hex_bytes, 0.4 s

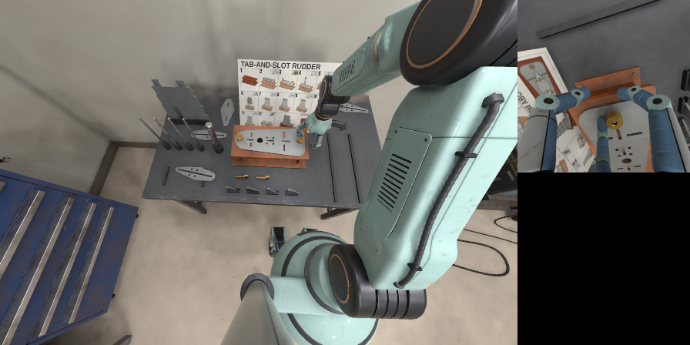R 217 625 403, -1 100 0, -74 -1 -67, 51, tips 0 -31 147, 27 15 146, -35 17 148. Base. Camera 1500, 0 93 37, 100 0 0

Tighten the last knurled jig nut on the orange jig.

90C8DC806800800800B3F8008008008008008008287EE7F88007FB7FE
